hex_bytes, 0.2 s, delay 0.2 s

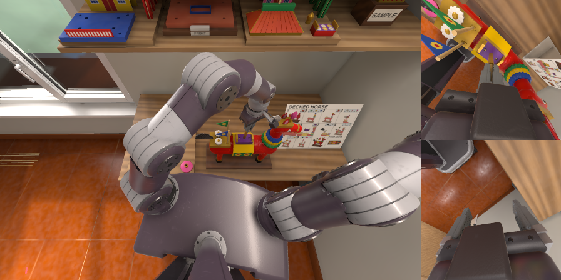R 462 751 137, 1 100 1, 51 -2 86, 94. L 167 610 375, 1 100 1, 86 -1 50, 8. Base. Camera 962, 0 89 46, 100 0 0

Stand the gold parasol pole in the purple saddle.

8008008008008008000008027FC7FF807801800C27800800800
